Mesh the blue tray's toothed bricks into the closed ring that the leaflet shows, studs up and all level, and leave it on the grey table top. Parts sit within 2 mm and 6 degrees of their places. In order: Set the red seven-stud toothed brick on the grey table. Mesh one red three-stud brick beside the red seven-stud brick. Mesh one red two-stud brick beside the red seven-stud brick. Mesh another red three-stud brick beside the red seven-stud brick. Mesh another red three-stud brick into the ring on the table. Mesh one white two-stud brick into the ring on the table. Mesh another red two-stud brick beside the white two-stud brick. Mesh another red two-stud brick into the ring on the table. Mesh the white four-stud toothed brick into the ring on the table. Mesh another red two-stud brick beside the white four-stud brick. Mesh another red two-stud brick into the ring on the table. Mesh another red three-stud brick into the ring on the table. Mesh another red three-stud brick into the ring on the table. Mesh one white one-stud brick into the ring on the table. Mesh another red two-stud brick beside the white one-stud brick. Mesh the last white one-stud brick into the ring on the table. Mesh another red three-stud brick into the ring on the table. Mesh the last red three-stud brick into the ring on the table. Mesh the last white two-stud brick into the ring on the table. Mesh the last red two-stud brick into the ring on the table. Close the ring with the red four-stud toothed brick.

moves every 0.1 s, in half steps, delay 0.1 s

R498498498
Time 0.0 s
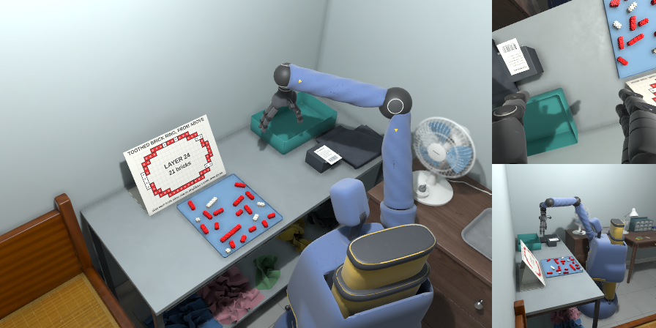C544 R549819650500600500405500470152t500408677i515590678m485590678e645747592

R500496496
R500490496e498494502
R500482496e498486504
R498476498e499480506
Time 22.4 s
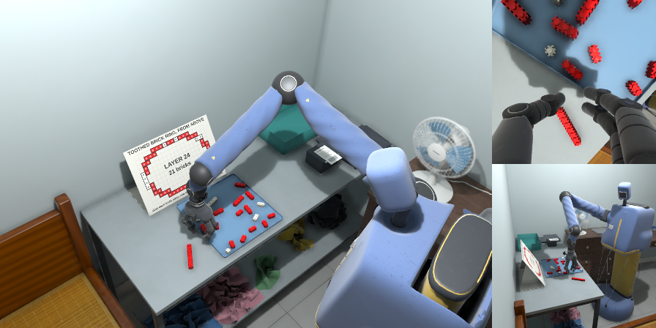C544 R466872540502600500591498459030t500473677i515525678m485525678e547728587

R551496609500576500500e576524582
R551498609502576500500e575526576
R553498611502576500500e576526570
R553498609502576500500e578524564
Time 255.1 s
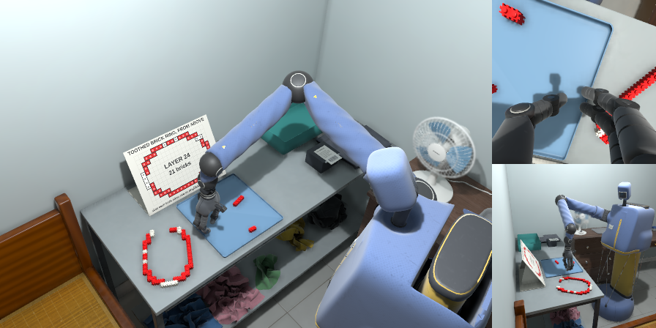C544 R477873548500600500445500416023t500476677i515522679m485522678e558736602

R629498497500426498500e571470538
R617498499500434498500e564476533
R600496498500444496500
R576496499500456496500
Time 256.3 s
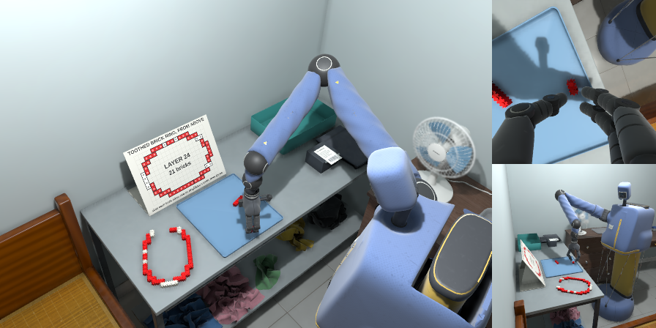C544 R516872549501600500519500402023t500476677i515522679m485522678e580727613

R500526500e490518501
R500526498
R500518498
R502512498
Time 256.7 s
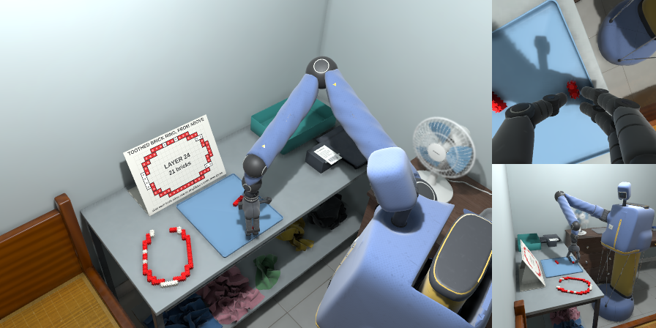C544 R515878549501600500519499402023t500476677i515522679m485522678e578730613

hold
R500500498
R500498498t500504500i500494499m500496500
Rt500505500m500495500
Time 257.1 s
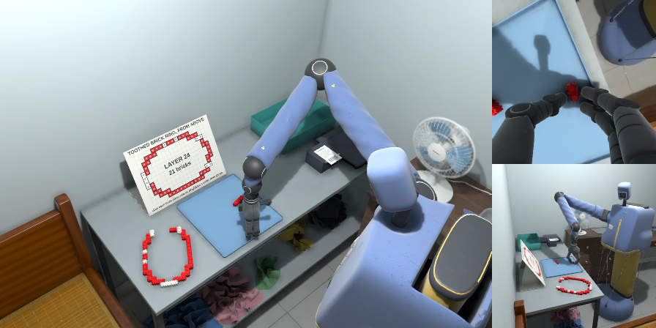C544 R516879549501600500519500402023t500476677i515522679m485522678e577731613

Rt500505500i500494500m500495500
Rt500505500i500495500m500495500
Rt500501500i500500501m500495500
Ri500500499m500495500
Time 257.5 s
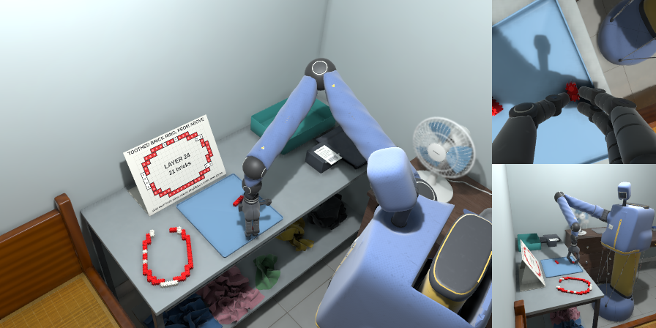C544 R516879549501600500519500402013t500481677i515517679m485516678e577731613

Rm500495500
Ri500500499m500495500
Rm500495500
Rt500503499i500498499m500499499
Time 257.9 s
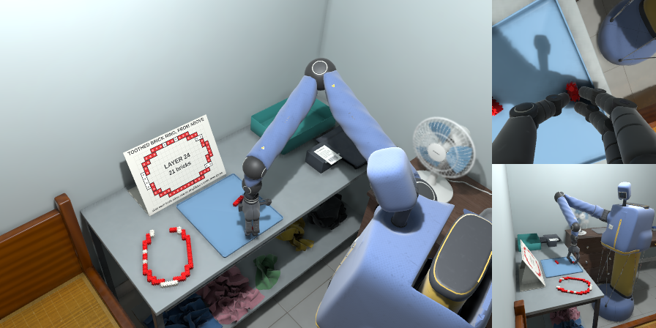C544 R516879549501600500519500402010t500481677i515518678m485510678e577731613

hold
Rt500504499i500497499m500500499
hold
hold
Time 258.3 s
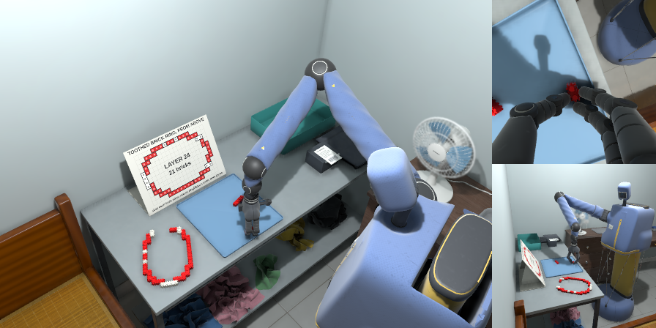C544 R516879549501600500519500402009t500482677i515518678m485509677e577731613

hold
hold
R500496498
R500492498
R500486498
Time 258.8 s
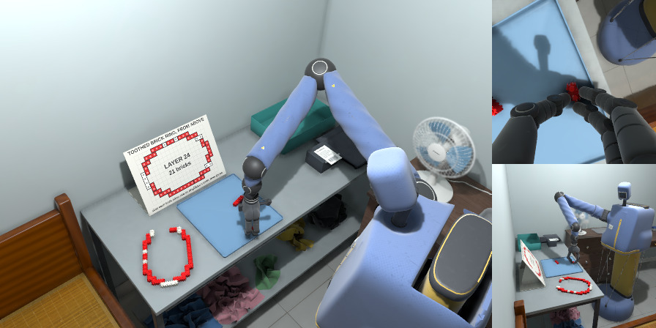C544 R515879549501600500519500402008t500483677i515518678m485509677e577731613

R502478498
R502470498
R500470496
R500474496
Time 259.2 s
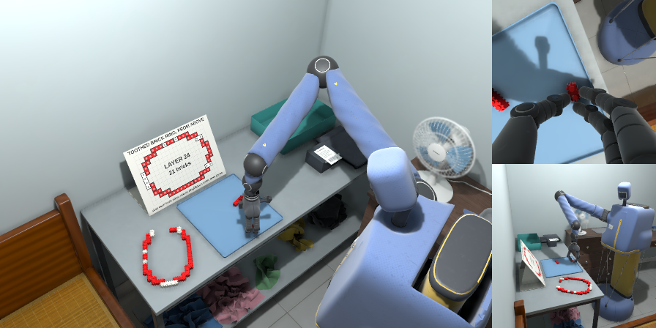C544 R516875550501600500519500402008t500483677i515518678m485509677e579729613

R500484496
R500492498
hold
hold
R483498496502486500500
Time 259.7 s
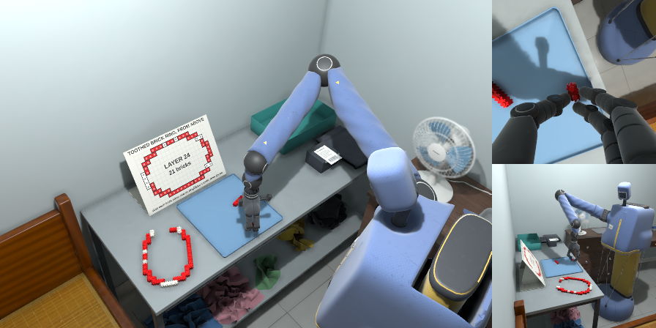C544 R515872549501600500519500402008t500483677i515518678m485509677e580727613

R461498496502468500500e472492481
R437500495500448500500e459492473
R419500495500434502500e452494467
R407500495500422502500e443496458
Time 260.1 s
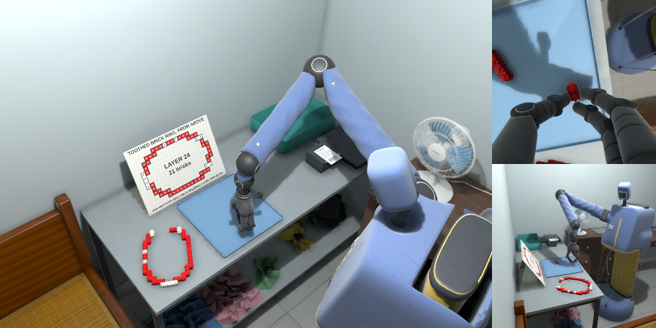C544 R506873549501600500545499411008t500483677i515518678m485509677e575725609

R401498493500414502500e440494451
R397496494500412502500e437492445
R395496494500412502500e437492443
R395496496500412502500e437494439
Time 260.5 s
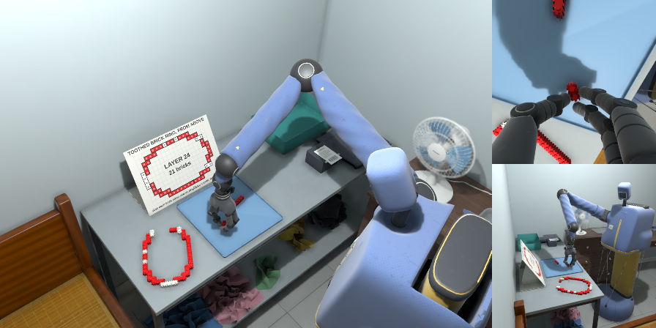C544 R485873548501600500588499453008t500483677i515518678m485508677e562723598

R397498494498410502500e436496435
R397498494498412502500e438498433
R397498494500412504500e437500427
R397498494500412504500e437504421
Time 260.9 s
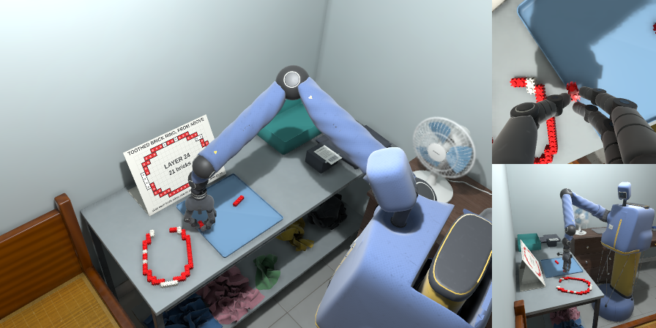C544 R462873547501600499599499515008t500483677i515518678m485508677e548722584

R395496494500410504500e436508417
R395496494500412502500e436514413
R399498494500414502500
R409500494498422502500e447542442
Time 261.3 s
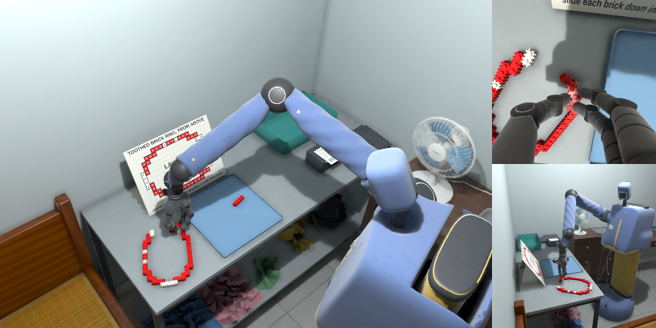C544 R438873546502600499564500577008t500483677i515518678m485508677e532723561

R421504497500432504500e456560469
R441508499500448504500e466560486
R457506497500462502500e472550485
R478500499500480502500e483532494
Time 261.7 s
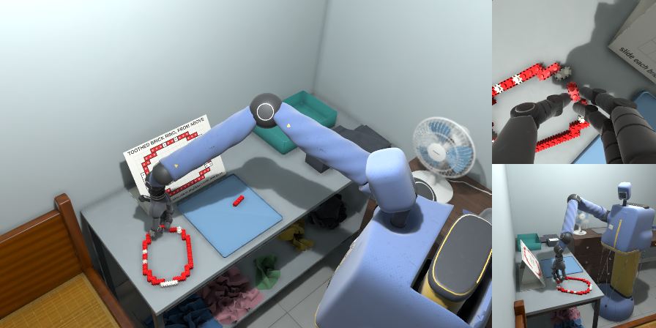C544 R425874545502600498531501595008t500483677i515518678m485508677e526731556

hold
hold
hold
R500502498
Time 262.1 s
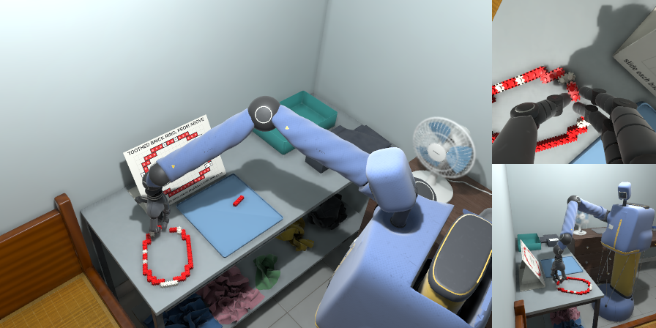C544 R423874545501600498526502597008t500483677i515518678m485508677e524734555

R500508500498500500500e495528513
R502510500e496532517
R502508502e493530511
R502508496e491530505
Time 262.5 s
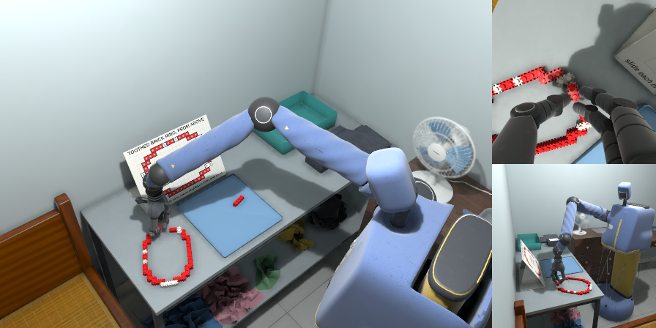C544 R423876546501600497526503597008t500483677i515518678m485508677e524737558

R502508498500500498500e492528503
Re494522503
hold
hold
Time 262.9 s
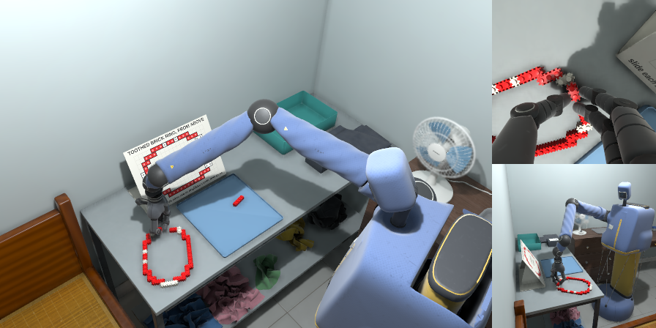C544 R423877545502600497526503597008t500483677i515518678m485508677e524740559

hold
hold
R500502498
R500508498e497526506
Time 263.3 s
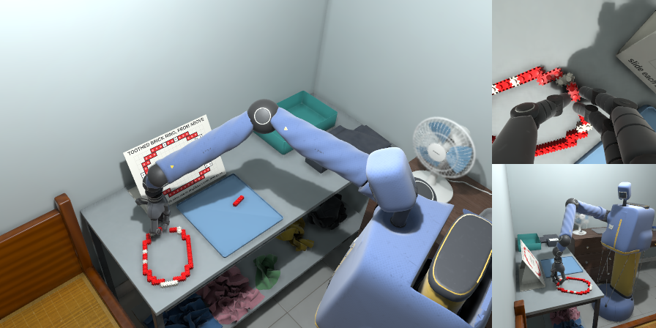C544 R423877545502600497526503597008t500483677i515518678m485508677e524740559

R502510498e495534511
R502508500e497528508
Re496522504
R502502496
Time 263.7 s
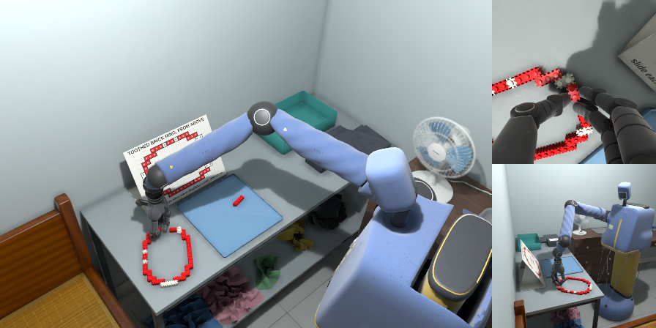C544 R423880546502600497526503597008t500483677i515518678m485508677e524744561

R502500496500496500500e494522503
R502498496500494500500t500501499e496520504
R502498498500496500500t500501500i500499500e498516504
Rt500499500i500501500m500501500
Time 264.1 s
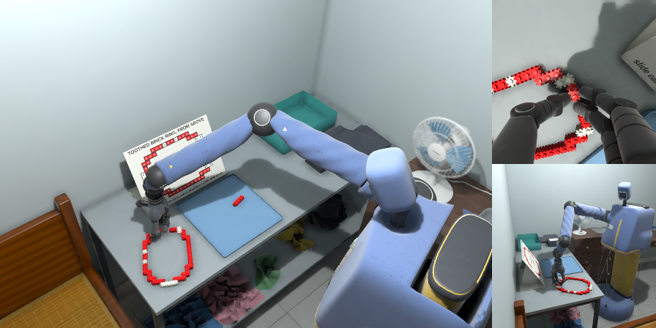C544 R423880545502600496523503597008t500483676i515518678m485508677e524746563

Rt500498500i500502500m500503500
Rt500497500i500504500m500504500
Rt500495500i500505500m500505500
Ri500504500m500510501
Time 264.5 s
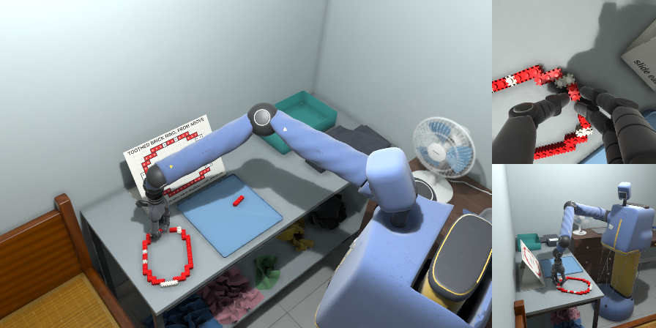C544 R423880545502600496523503597013t500480677i515520678m485511677e524747563

Ri500501500m500509501
Ri500499500m500507501
hold
Rm500502500
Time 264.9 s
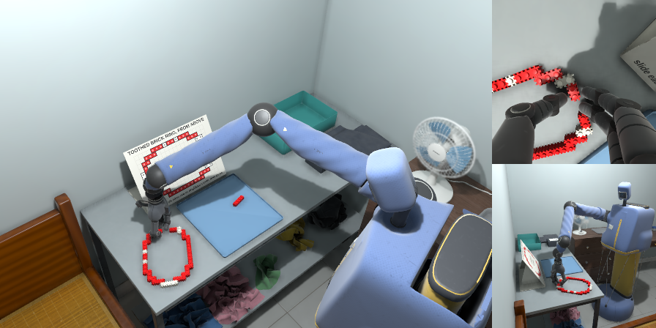C544 R423880545502600496523503597022t500477677i515522678m485521678e524747563

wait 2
R500488498
R500478498e500506502
R500468498e501512508
R504466502
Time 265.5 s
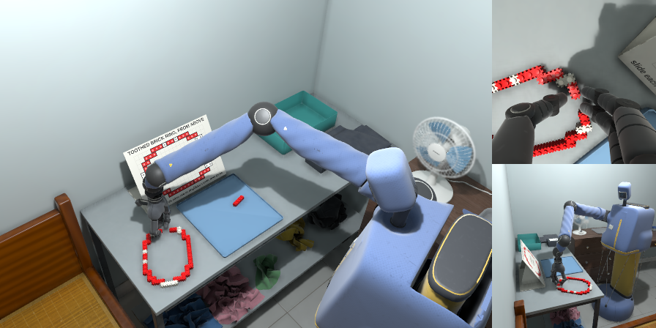C544 R423877545502600497523503597023t500477677i515522678m485522678e525746565

R519472508502512500500
R538482516502526500500
R562490529502542500500
R581492543502556500500
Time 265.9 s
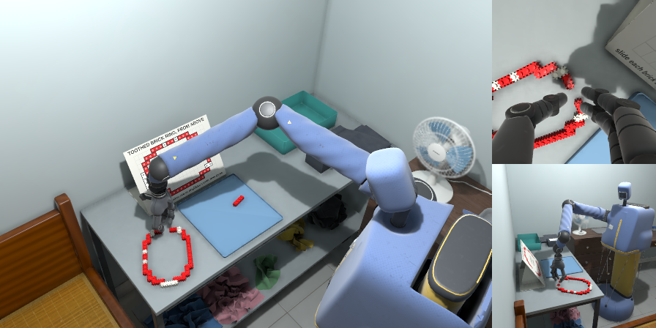C544 R428873548501600497535502594023t500477677i515522678m485522678e528744570

R597494551502566500500
R603496553500570498500
R605498554500572498500
R605498554502574496500
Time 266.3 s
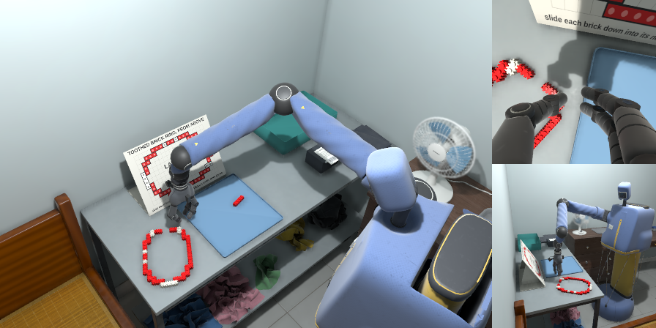C544 R448872559500600498574501567023t500477677i515522678m485522678e543744591

R605500554502574496500e579514577
R605500552502574496500e580498565
R605498552502572496500
R605496554502574496500
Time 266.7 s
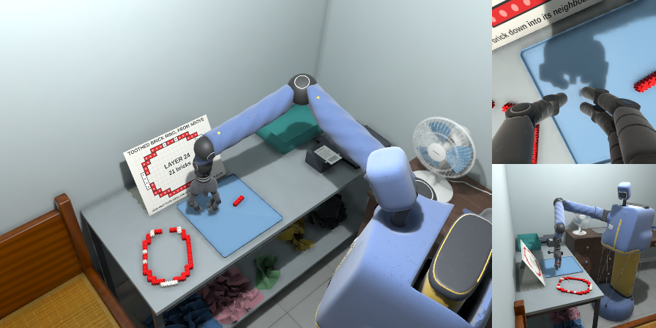C544 R473873573501600500599499513023t500477677i515522678m485522678e566745612

R605496554500574496500
R603498555500572496500e591516556
R592496548500564496500
R579494539500556496500
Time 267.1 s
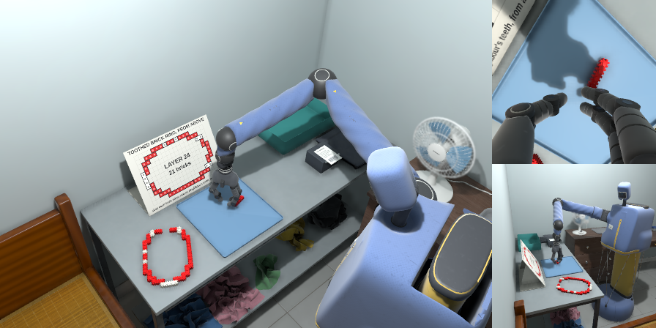C544 R494872585502600499593498462023t500477677i515522678m485522678e587747624

R560494529500542496500
R543496521502530496500
R521498510502516496500
R506498501500506498500
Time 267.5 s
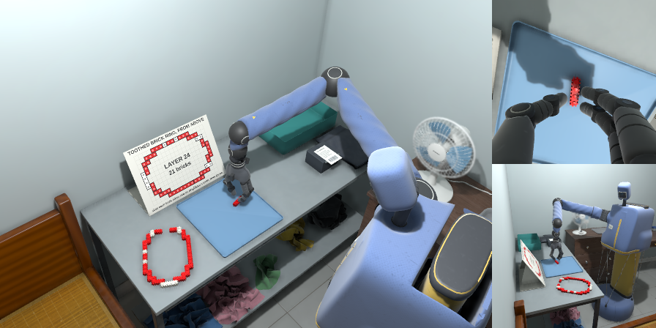C544 R503872590503600499581497442023t500477677i515522678m485522678e595749628

hold
hold
R502508496
R501520494
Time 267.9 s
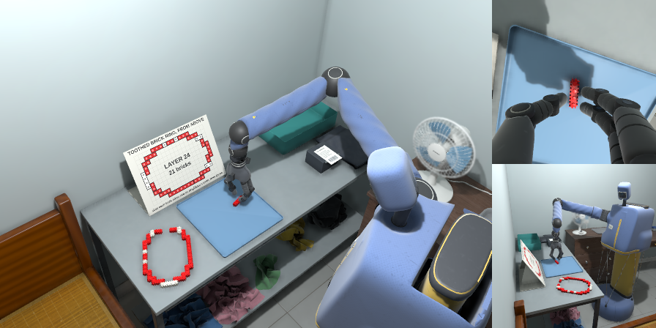C544 R503872590503600498581496441023t500477677i515522678m485522678e596750629

R500528496
R500526496
R500520498
R500512498
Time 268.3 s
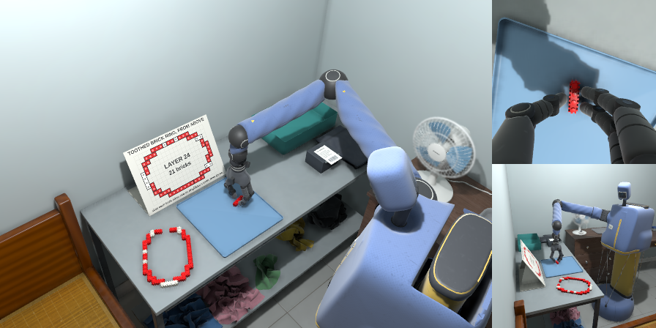C544 R503878590504600498581496441023t500477677i515522678m485522678e595753629

hold
hold
Rt500505500i500496500m500496500
Ri500495500m500495500
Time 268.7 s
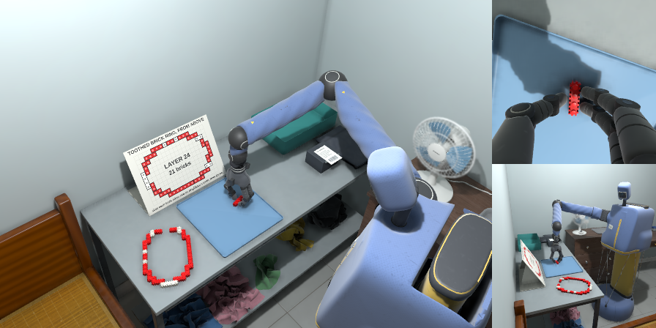C544 R503879590504600498581496441023t500477677i515522678m485522678e594754629

Rt500505500i500495500m500495500
Rt500501500i500499500m500499500
Rt500503499i500498499m500498499
hold
Rt500505498i500497499m500497499
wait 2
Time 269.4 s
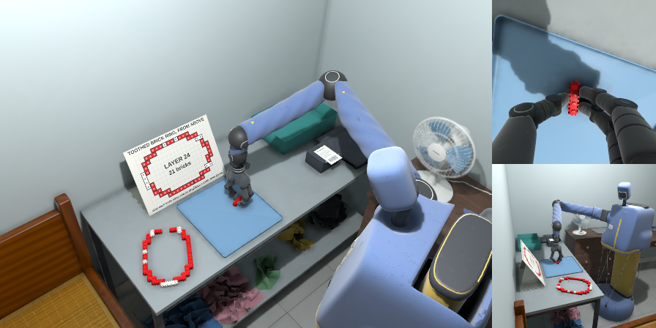C544 R503879590504600498581496441016t500481677i515519678m485519678e594754629

hold
hold
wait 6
R502492498
R502484498e504490500
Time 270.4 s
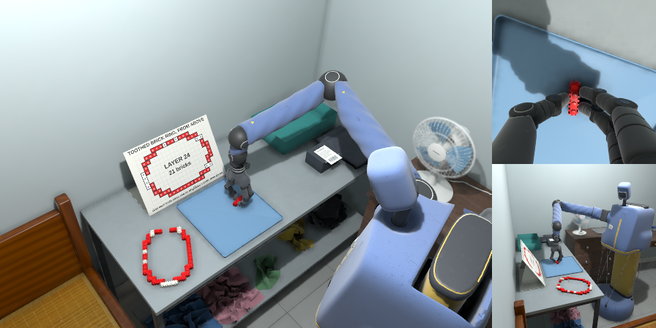C544 R503879590504600498581496441015t500481677i515519678m485519678e595754629

R500476496
R500470496
R500468498
R500472498
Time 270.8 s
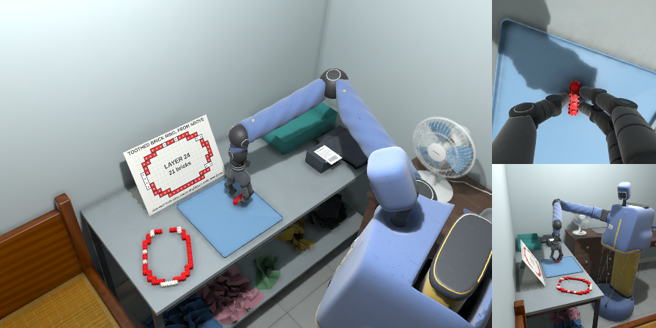C544 R503874590503600498581496441015t500481677i515519678m485519678e596750629

hold
hold
R502496498
R502496498
